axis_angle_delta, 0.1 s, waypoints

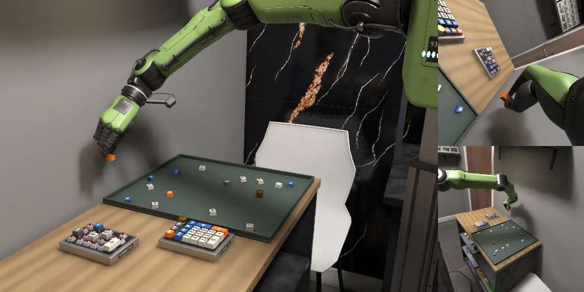R 413 -643 153, 30 -32 -90, 78 62 4, 3, tips 15 34 124, 16 60 125, 7 44 67, -10 41 60. Base. Camera 830 326 500, -59 -75 -31, -79 62 1

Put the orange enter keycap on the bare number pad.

position: 0.1 0.0 -2.8; rotation: 0.74 -0.20 0.64 0.2; gripper: 0.0; thumb: 0.0 0.5 -0.2; index: 0.1 -0.5 -0.2; middle: 0.0 0.0 0.0; ring: 0.0 0.0 0.0
base: 0.0 0.0 0.0
